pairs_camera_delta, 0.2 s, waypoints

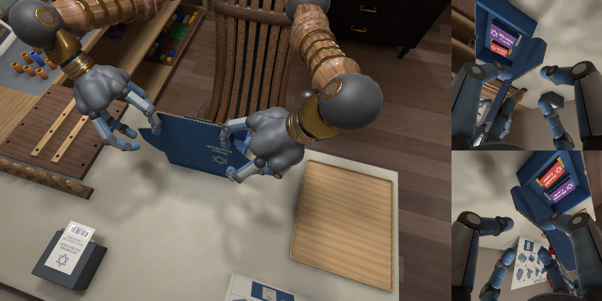R -209 -49 632, 47 64 61, 83 -8 -55, 67, tips 0 -43 178, 44 0 179, 0 43 179, -43 0 179. L 37 13 592, -50 29 82, 73 65 21, 69, tips 0 45 179, 44 0 179, 0 -44 179, -44 0 179. Base. Camera 1555, -2 -48 -88

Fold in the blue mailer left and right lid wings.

R: position x=+0 y=+0 z=+0 grip=+1 thumb thumb_x=+0 thumb_y=+0 thumb_z=+0 index index_x=+0 index_y=+0 index_z=+0 middle middle_x=+0 middle_y=+0 middle_z=+0 ring ring_x=+0 ring_y=+0 ring_z=+0 | L: position x=-11 y=+3 z=+25 rotation rx=+0.1 ry=+0.0 rz=+0.0 grip=-1 index index_x=+0 index_y=+0 index_z=+0 middle middle_x=+0 middle_y=+0 middle_z=+0 ring ring_x=+0 ring_y=+0 ring_z=+0
